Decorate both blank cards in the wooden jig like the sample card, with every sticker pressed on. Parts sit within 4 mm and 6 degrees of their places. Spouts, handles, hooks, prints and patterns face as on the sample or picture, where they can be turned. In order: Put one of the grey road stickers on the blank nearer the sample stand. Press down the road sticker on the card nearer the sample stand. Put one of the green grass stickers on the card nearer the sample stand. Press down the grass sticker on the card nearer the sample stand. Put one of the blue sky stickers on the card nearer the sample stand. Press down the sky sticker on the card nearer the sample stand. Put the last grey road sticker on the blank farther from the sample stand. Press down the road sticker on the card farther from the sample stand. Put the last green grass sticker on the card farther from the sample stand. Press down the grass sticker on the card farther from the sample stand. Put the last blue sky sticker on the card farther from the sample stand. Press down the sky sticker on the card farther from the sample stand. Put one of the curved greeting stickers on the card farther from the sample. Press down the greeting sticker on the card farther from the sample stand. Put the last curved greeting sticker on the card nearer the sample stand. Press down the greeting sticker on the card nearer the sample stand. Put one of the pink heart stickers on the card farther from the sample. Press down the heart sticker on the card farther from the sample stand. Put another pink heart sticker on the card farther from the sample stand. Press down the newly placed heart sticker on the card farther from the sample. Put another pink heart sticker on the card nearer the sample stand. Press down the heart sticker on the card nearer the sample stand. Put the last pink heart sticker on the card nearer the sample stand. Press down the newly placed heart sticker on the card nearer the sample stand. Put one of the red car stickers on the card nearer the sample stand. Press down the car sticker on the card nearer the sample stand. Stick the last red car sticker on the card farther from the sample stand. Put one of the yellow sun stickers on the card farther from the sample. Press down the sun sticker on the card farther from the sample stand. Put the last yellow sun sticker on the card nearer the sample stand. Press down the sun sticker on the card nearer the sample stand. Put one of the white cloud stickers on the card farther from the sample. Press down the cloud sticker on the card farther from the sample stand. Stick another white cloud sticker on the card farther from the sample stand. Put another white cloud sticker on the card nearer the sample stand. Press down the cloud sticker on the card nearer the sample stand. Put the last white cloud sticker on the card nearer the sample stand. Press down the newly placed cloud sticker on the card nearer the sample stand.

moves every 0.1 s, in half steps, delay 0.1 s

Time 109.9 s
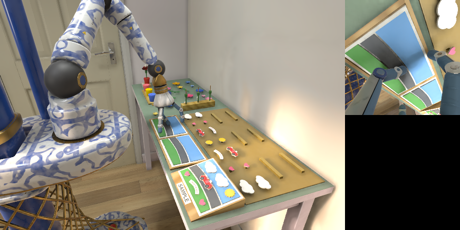C526 R492613462517598489570480431103t500502641i556532647m403556627e436485460

Ri502501500
hold
Rt500500499
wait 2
R486492496497500508500
R471486492496500514500t500501500
R461488488495500518500
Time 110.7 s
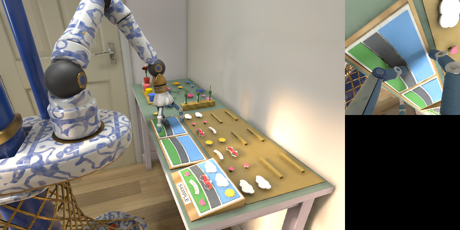C526 R490612461513598487570482431104t500502640i558533647m403556627e436485460

R462496486493500517500
R475506492496500512500
R490514497
R500512498500500502500
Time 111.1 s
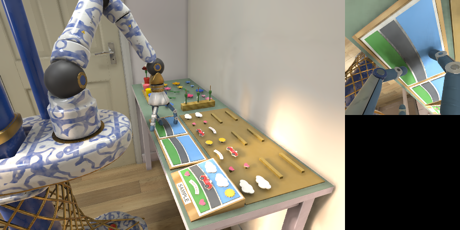C526 R484612459504599485572486432105t500503640i558533647m403556627e435484459

R500504502
R493494521i501500500
R488484543
R481488560
